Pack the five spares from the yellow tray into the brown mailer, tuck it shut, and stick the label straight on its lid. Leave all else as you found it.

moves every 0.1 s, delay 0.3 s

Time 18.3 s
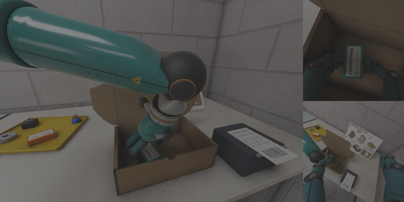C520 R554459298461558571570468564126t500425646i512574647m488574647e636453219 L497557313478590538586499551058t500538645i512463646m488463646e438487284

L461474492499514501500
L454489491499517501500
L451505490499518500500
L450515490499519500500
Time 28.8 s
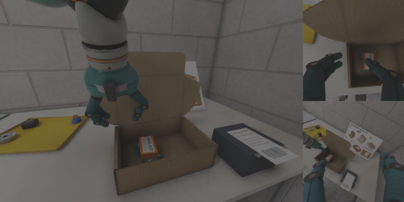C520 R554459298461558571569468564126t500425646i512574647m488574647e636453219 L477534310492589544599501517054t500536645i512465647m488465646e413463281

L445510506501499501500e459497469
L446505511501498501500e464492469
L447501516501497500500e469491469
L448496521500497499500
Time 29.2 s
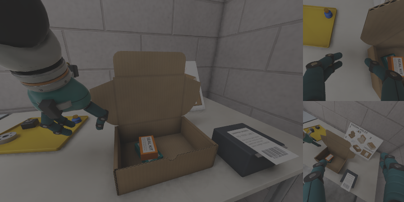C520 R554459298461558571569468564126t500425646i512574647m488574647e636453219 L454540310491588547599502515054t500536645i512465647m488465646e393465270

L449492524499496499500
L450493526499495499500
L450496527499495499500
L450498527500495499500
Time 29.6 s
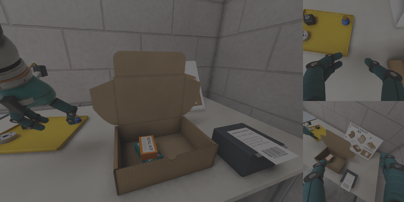C520 R554459298461558571570468564126t500425646i512574647m488574647e636453220 L431540318489587547598502519054t500536645i512465647m488465646e379462257

L450499526500494500500e496498493
L450501525500494500500e498499497
L450502525500494500500e499502499
L449505524500494500500e500506502
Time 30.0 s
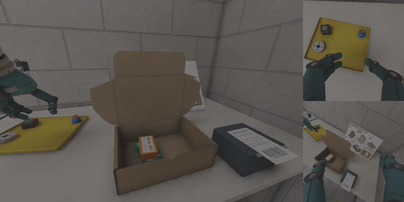C520 R554459298461558571570468564126t500425646i512574647m488574647e636453219 L410538329487588545596500527054t500536645i512465647m488465646e373460249

L451504524501495500500e502507504
L457505520501496500500
L466503517501496500500
L476504512
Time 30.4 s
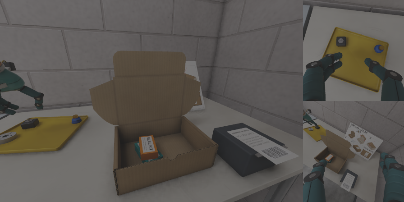C520 R554459298461558571570468564126t500425646i512574647m488574647e636453219 L388539340484588544594500535054t500536645i512465647m488465646e373461249

L484502507500498501500
L492501503
L498500501
hold
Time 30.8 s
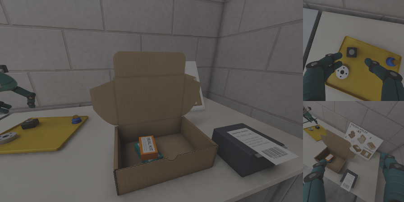C520 R554459298461558571570468564126t500425646i512574647m488574647e636453219 L374541347482588543592500539054t500536645i512465647m488465646e375464252

hold
L498509505t500501500i500499500m500499500
L496520510
L495529512
L494532513
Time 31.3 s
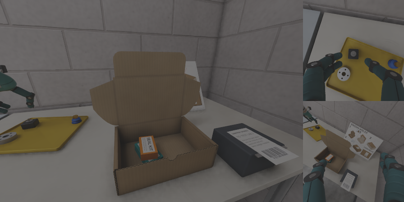C520 R554459298461558571570468564126t500425646i512574647m488574647e636453219 L373541347481588543592500540054t500536645i512465647m488465646e375465252

L496532509
L498528504
L499521501501500500500
L500516500
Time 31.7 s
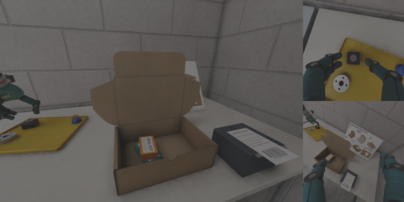C520 R554459298461558571570468564126t500425646i512574647m488574647e636453219 L371552352481588543592500540055t500536645i512465647m488464646e379473258

L501509500
hold
Lm500499501
hold
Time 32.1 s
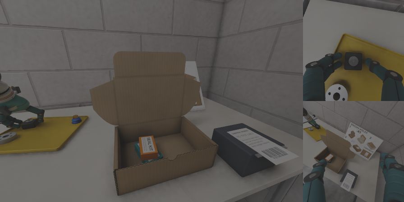C520 R554459298461558571570468564126t500425646i512574647m488574647e636453219 L371562353482588543592499540055t500536645i512465647m488464646e381479260

Lt500496500i500504500m500504501
Lt500488500i500512500m500512500
Lm500512500
Lt500489500i500511500m500512500
Lt500499500i500501500m500504500
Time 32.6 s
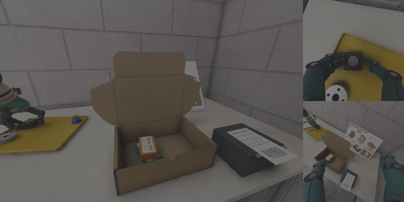C520 R554459298461558571570468564126t500425646i512574647m488574647e636453219 L371563353481588544592500540053t500535645i512466647m488465646e381479260

Lt500492498i500507498m500504499
Lt500484494i500514495m500509497
Lt500478492i500519494m500515496
L501500500
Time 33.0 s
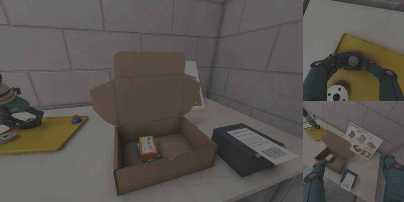C520 R554459298461558571570468564126t500425646i512574647m488574647e636453219 L370563353481588543592500540040t500528646i512472647m488470647e381479260

L501491500i500520494m500515497
L501480500t500480493
L499469501m500514497
L500469500
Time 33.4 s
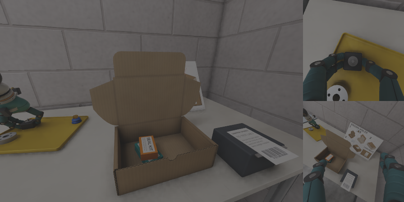C520 R554459298461558571570468564126t500425646i512574647m488574647e636453219 L371563353481588543592500540036t500526645i512473647m488472646e381479260

L500480500
L500493500
hold
hold
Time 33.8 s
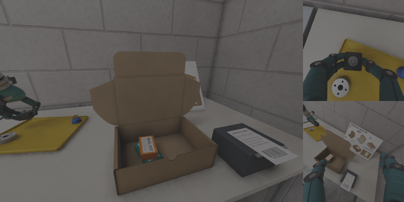C520 R554459298461558572570468564126t500425646i512574647m488574647e636453219 L371551353481588544592500540036t500526645i512473647m488472646e379474258

L509491495500502499500
L519484489501505498500e491483489
L531483482502509496500
L541489476501511494500
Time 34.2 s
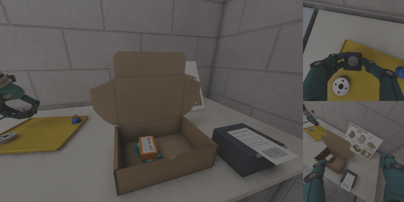C520 R554459298461558571570468564126t500425646i512574647m488574647e636453219 L371550353482588543592499540036t500526645i512473647m488472646e379473258

L546493473501512494500
L548495472502513495500
L549497471501512497500
L549497471501511498500
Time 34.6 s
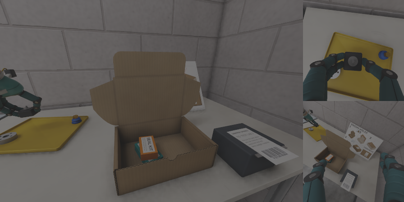C520 R554459298461558571569468564126t500425646i512574647m488574647e636453219 L386544344493588547596493527036t500526645i512473647m488472646e374466251

L548498471501510499500
L548499470500509500500e499495498
L548499470500509501500e502496503
L548499469501508502500
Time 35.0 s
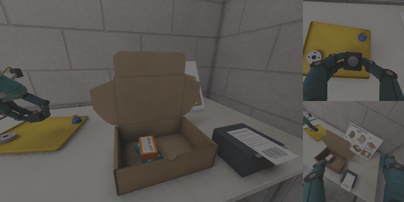C520 R554459298461558571570468564126t500425646i512574647m488574647e636453219 L407543332504587550599489510036t500526645i512473647m488472646e370463244

L548499469501508503500
L548500469500508503500
L548500471500508503500
L549499473500508504500e518507527
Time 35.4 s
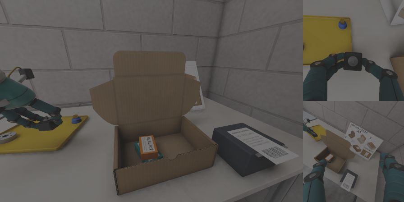C520 R554459298461558571570468564126t500425646i512574647m488574647e636453219 L427542319508586550600492498036t500526645i512473647m488472646e370462245

L551497476500509504500e524506532
L553495480501510503500e529506534
L554494486500511503500e534505535
L554493492500512502500e538503535
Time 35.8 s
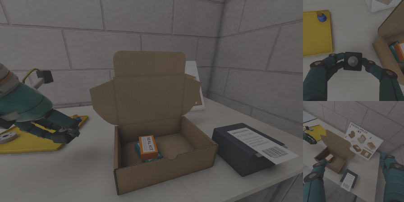C520 R554459298461558571570468564126t500425646i512574647m488574647e636453219 L448542306509586549599498485036t500526645i512473647m488472646e375465253

L554491499500514502500e539499531
L553490505499515501500e539497527
L553485513499516500500e537492522
L551487518499516500500e536493518
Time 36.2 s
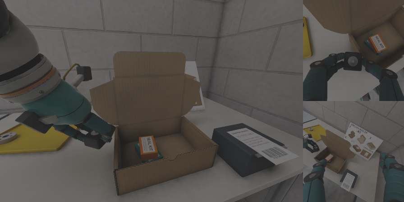C520 R554459298461558571570468564126t500425646i512574647m488574647e636453219 L471540301514587548595502469036t500526645i512473647m488472646e390467268

L549487524499516500500e535493515
L548491526499516499500e534497513
L546504526499516499500e534506513
L543515525499515499500
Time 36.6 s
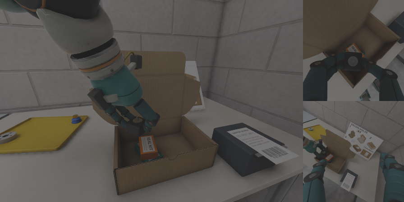C520 R554459298461558572570468564126t500425646i512574647m488574647e636453219 L494534307524587542585502448036t500526645i512473647m488472646e406465278

L535531521499513499500
L526542515500510499500
L515547509
L508544505501503500500
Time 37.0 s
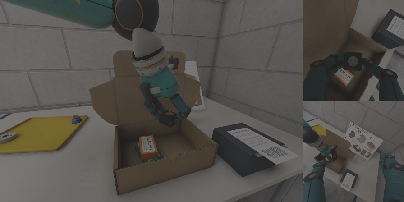C520 R554459298461558571570468564126t500425646i512574647m488574647e636453219 L514538317533588534571500430036t500526645i512473647m488472646e422466284

L503534502
L500523500
L499514500
L499509499
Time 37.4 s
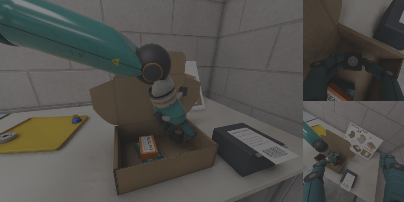C520 R554459298461558571570468564126t500425646i512574647m488574647e636453219 L520556321535588531565500424036t500526645i512473647m488472646e431479285

L500504499
hold
hold
hold
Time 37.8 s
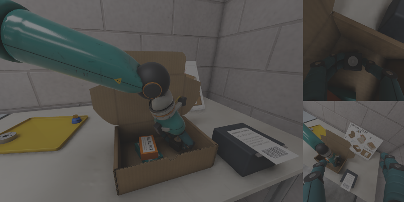C520 R554459298461558571570468564126t500425646i512574647m488574647e636453219 L520562321536588531565500424036t500526645i512473647m488472646e432484284

Lt500490497i500511497m500507498
L500500500t500499500i500501500m500501500
Lt500501500i500498500m500498500
Lt500502500i500497500m500497500
Lt500503500i500496500m500496500
Lt500506500i500496500m500495500
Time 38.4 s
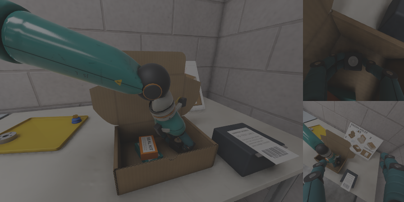C520 R554459298461558571570468564126t500425646i512574647m488574647e636453219 L520562321536588531565500424039t500527645i512472647m488472646e432485284

Lm500497500
hold
hold
hold
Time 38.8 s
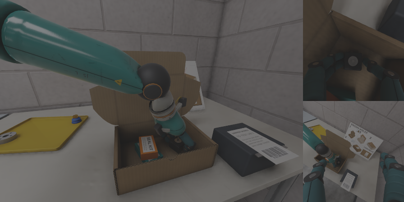C520 R554459298461558571570468564126t500425646i512574647m488574647e636453219 L521562321536588531565500424047t500532645i512468647m488467646e432485284

L499494500
L499483500
L498470498
L496459496e490471501
L490454492e484467499
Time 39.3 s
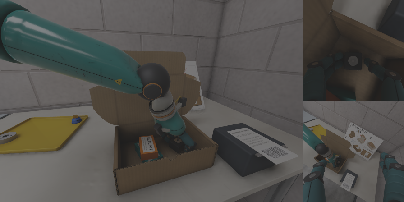C520 R554459298461558571570468564126t500425646i512574647m488574647e636453219 L520561321536588531565500424050t500534645i512467647m488467646e432484284

L484454485500499499500e476468496
L475463477
L468474471500498499500
L463487466
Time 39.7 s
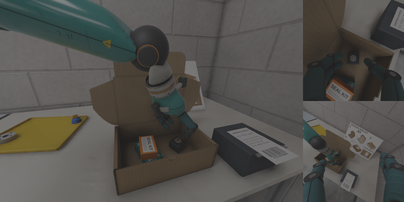C520 R554459298461558571570468564126t500425646i512574647m488574647e636453219 L518545319536588532565501424050t500534645i512467647m488467646e427473285

L462500464500499499500
L460509465500499499500
L458513468500498499500
L455514475e459503474
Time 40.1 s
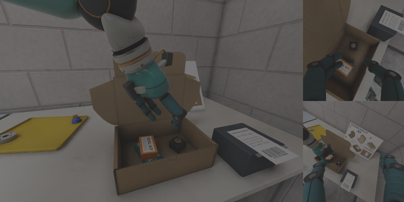C520 R554459298461558571569468564126t500425646i512574647m488574647e636453219 L505534307536587533567500426050t500534645i512467647m488467646e412465280

L451513484499499500500e458498469
L449510496499499501500e460494466
L449509508498499502500e466490466
L451505519498499502500e474486470
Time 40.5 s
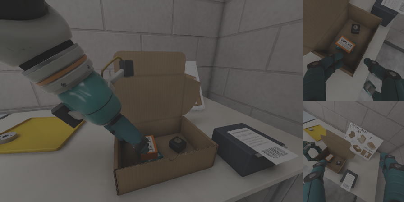C520 R554459298461558571569468564126t500425646i512574647m488574647e636453219 L487538294537586535569500427050t500534645i512467647m488467646e394467271

L453503527498499502500
L457502532497499503500
L460498537498500503500
L462498539498500503500
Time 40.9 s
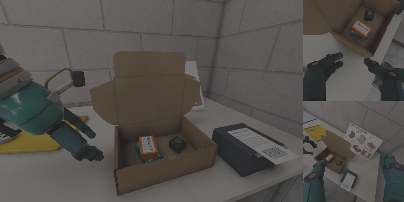C520 R554459298461558572569468564126t500425646i512574647m488574647e636453219 L465542297535588534570500428050t500534645i512467647m488467646e379463257

L463497541498500503500
L464496542498500504500
L465497542498500504500
L466498542498500503500
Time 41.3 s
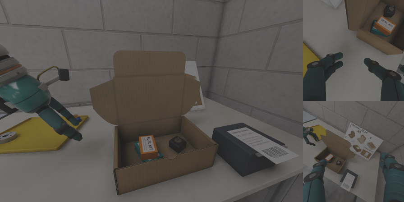C520 R554459298461558571570468564126t500425646i512574647m488574647e636453219 L447542312531590530570500429050t500534645i512467647m488467646e375459252

L466498543498500503500
L466499543498500503500
L465499543499499503500e518510520
L466500541499499502500e520511521
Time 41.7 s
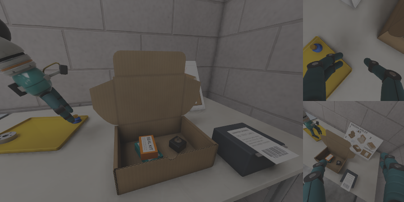C520 R554459298461558571570468564126t500425646i512574647m488574647e636453219 L432540330527592527570500429050t500534645i512467647m488467646e378461255

L468500538
L474504531
L480501524501499501500
L487502515
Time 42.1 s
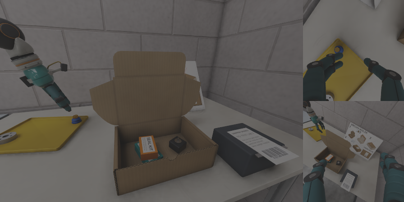C520 R554459298461558572570467564126t500425646i512574647m488574647e636453219 L418539348525594525570500429050t500534645i512467647m488467646e385466264

hold
hold
hold
L503509504t500502500i500498500m500498500
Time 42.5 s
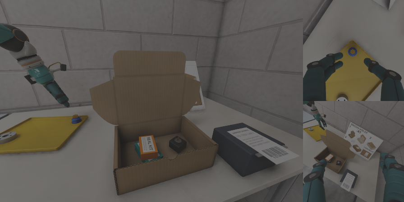C520 R554459298461558571570468564126t500425646i512574647m488574647e636453219 L409541358525594524571499429050t500534645i512467647m488467646e393472271

L507519507
L509527508
L509529509
L506530506
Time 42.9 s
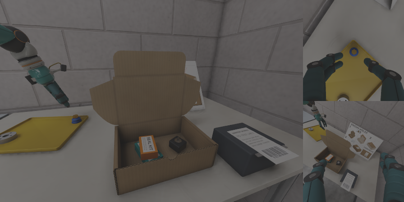C520 R554459298461558572570468564126t500425646i512574647m488574647e636453219 L409542359524594525571500429051t500534645i512467647m488466646e394473272

L503526503
L500520501
L500515500
L500509499
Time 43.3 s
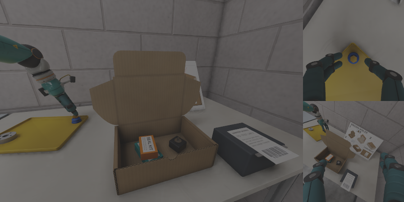C520 R554459298461558571570468564126t500425646i512574647m488574647e636453219 L413554362525594524571500429054t500536645i512465647m488465646e402482276

hold
hold
Lt500496500i500504500m500504500
Lt500488500i500512500m500512500
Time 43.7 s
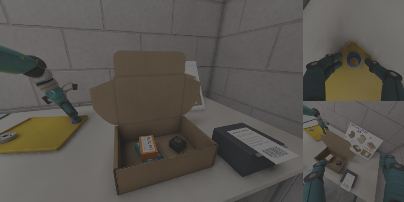C520 R554459298461558571570468564126t500425646i512574647m488574647e636453219 L413561362524594524571500430054t500536645i512465647m488465646e405486276

Li500512500
Lt500488500i500512500m500512500
Lm500508500
Lt500495499i500505499m500504499
L500498501t500495498i500504498m500504498
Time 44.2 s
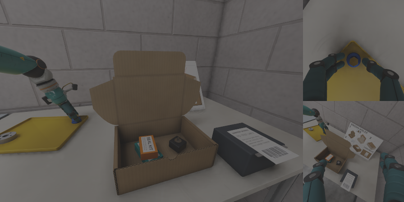C520 R554459298461558571570468564126t500425646i512574647m488574647e636453219 L413561362524594525571500430037t500527645i512474647m488473646e405486276

L500489501t500494498i500504498m500505498
L500479500i500503499m500505499
L499472500t500497500
L500472499t500497499i500502500m500503500
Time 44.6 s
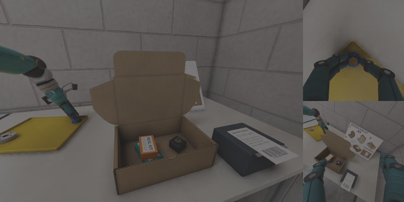C520 R554459298461558571570468564126t500425646i512574647m488574647e636453219 L413561363524594525571500430025t500522645i512481646m488478646e405486276

L500481500t500502501i500498501m500499501
Lt500495499i500504500m500504500
Lt500501502i500500501m500500501
Lt500497500i500503500m500503500
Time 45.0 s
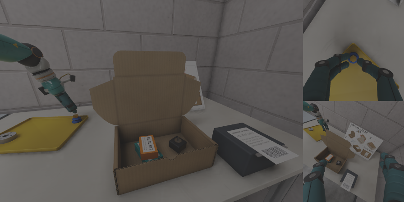C520 R554459298461558571570468564126t500425646i512574647m488574647e636453219 L413550363524594525571500430016t500516644i512484645m488483645e401479275

Lt500503502i500499501m500500501
Lt500506501i500495501m500496501
Lt500515501i500486501m500487501
Lt500517500i500483500m500483500
Li500487500m500487500
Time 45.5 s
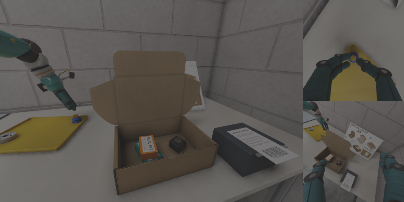C520 R554459298461558571570468564126t500425646i512574647m488574647e636453219 L413549363524594525571500430013t500515645i512485646m488485646e400478275

hold
hold
L500501500
L500504500500496500500
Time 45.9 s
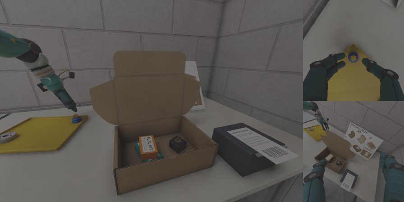C520 R554459298461558571570468564126t500425646i512574647m488574647e636453219 L413549363524594525571500430044t500531646i512470647m488470647e400478275

L501508499500492500500
L501513499500490500500
L501516499500489500500
L501519499500491500500
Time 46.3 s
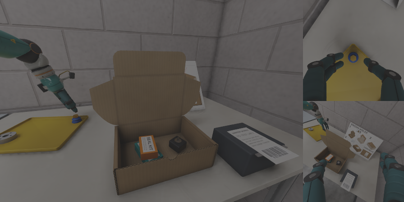C520 R554459298461558571570468564126t500425646i512574647m488574647e636453219 L413549363524594525573500431049t500534645i512468647m488468647e400478275

L500520499
L500518500
L501515500
L501509500
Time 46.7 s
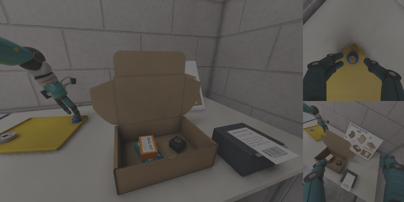C520 R554459298461558571570468564126t500425646i512574647m488574647e636453219 L413556362520594528582500442049t500534645i512468647m488468647e399480274

L500503500
L500500500m500499500
hold
Lt500497500i500503500m500504500
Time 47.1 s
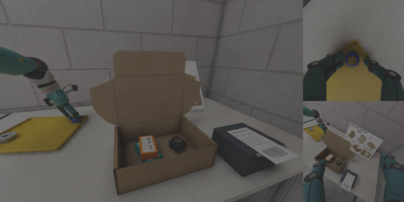C520 R554459298461558571570468564126t500425646i512574647m488574647e636453219 L413562362520594528582500443048t500534645i512468647m488468647e401484275

Lt500489500i500512500m500512500
Lt500488500m500512500
Lt500488500i500512500m500513500
Lt500497499i500503499m500503499
Lt500491497i500507498m500507498
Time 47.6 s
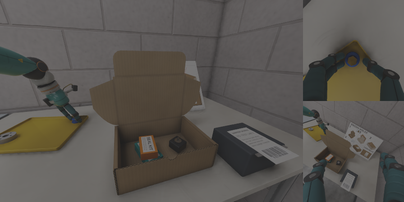C520 R554459298461558571570468564126t500425646i512574647m488574647e636453219 L413562362520594528582500443038t500528645i512474647m488473647e401484275

Lt500484493i500512495m500511495
Lt500483493i500514495m500513495
L500499500t500482493i500515495m500513495
L500490500t500483494m500512496
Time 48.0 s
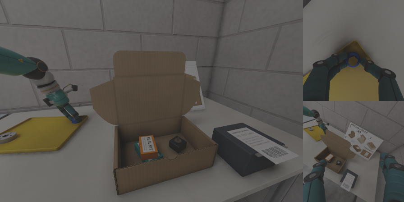C520 R554459298461558571570468564126t500425646i512574647m488574647e636453219 L413562362520594528582500443028t500523645i512478647m488479647e401484275

L500480500
L499471501
L500471500
L500479500
